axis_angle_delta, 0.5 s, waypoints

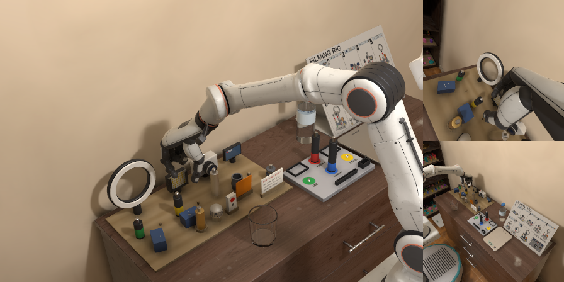R 708 192 950, -1 -1 -100, 89 45 -2, 25, tips 22 34 176, 22 99 178, 9 62 105, -14 57 94, -30 55 84. Base. Camera -320 829 1862, 67 -49 -55, -62 -78 -7

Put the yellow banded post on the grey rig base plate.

position: 1.0 2.8 -3.4; rotation: 0.15 -0.08 0.98 4.1; thumb: 0.0 0.0 0.0; index: 0.0 0.0 0.0; middle: 0.0 0.0 0.0; ring: 0.0 0.0 0.0; little: 0.0 0.0 0.0
base: 0.0 0.0 0.0
